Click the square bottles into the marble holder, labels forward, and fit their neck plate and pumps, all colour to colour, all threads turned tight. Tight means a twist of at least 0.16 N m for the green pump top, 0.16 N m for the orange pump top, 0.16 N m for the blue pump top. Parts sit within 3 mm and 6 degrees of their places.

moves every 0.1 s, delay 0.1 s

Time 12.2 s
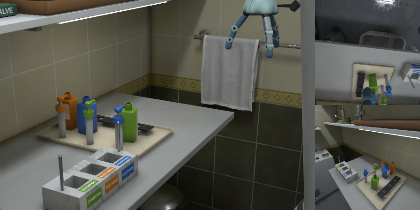C518 R572560559500600499423499437142t500418647i571541647m429541647e599483478

hold
B501499503
B505498510
B509495520
B514493531
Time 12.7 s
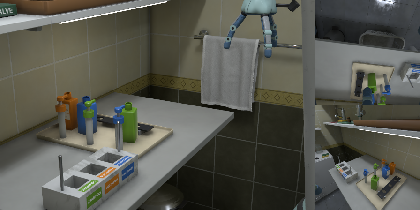C518 R569560560500600499425499434142t500418647i571541647m429541647e598483480

B518491540
B523488550
B526487557
B529486564
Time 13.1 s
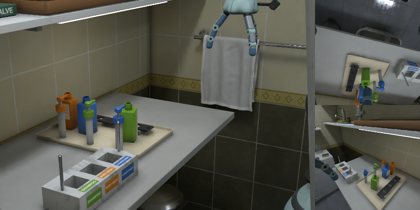C518 R558560564500600499433499426142t500418647i571541647m429541647e596483487

B532485569
B534484574
B535483577
B536483580
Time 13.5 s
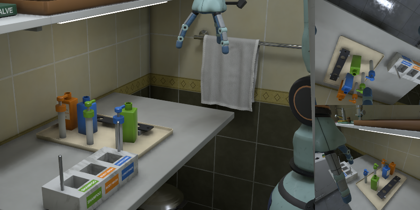C518 R536560568500600499451499413142t500418647i571541647m429541647e591483500

B537483580
B536484577
B535484576
B533484573
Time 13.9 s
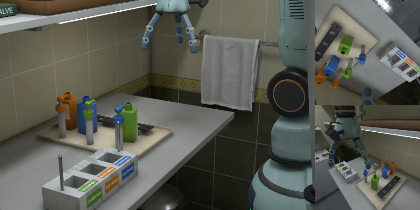C518 R511560566500600499473499404142t500418647i571541647m429541647e580483514

B530485566
B528486562
B525488554
B521490545
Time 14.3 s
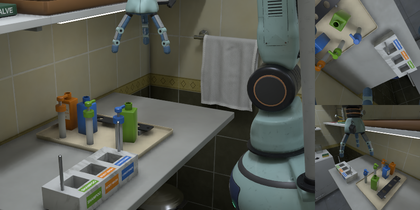C518 R489560560501600499495499400142t500418647i571541647m429541647e567483525

B516492536
B512494527
B507496517
B503498508
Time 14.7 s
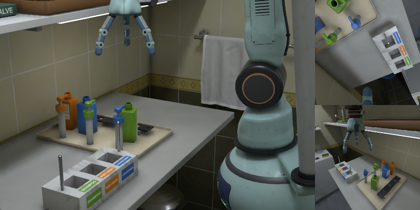C518 R481560556501600499503499400142t500418647i571541647m429541647e562483527

hold
hold
hold
hold
